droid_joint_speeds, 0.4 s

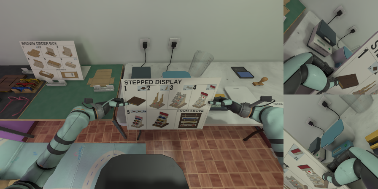R joints -6 48 19 108 136 -75 68, 398 -341 935, 0 100 0, 87 0 -50, 0, tips 13 34 104, 17 43 106, 4 44 105. L joints 6 33 -15 130 76 -53 101, 397 53 933, 0 -100 -1, -87 0 50, 0, tips 12 -35 104, 17 -43 105, 2 -45 105. Torso joints 220. Base. Head 0 45. Camera 151 -27 1337, 59 2 -81, 0 -100 -2

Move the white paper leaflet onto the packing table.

[0.32, -0.06, -0.23, -0.34, -0.09, 0.00, -0.13, 1.00, 0.000, 0.000, 0.000, 0.000, 0.000, 0.000, 0.000, 0.000, 0.000, 0.20, -0.02, -0.06, -0.42, 0.18, 0.14, -0.32, 1.00, 0.000, 0.000, 0.000, 0.000, 0.000, 0.000, 0.000, 0.000, 0.000, 0.000, 0.000, 0.000, 0.000, 0.00, 0.00]
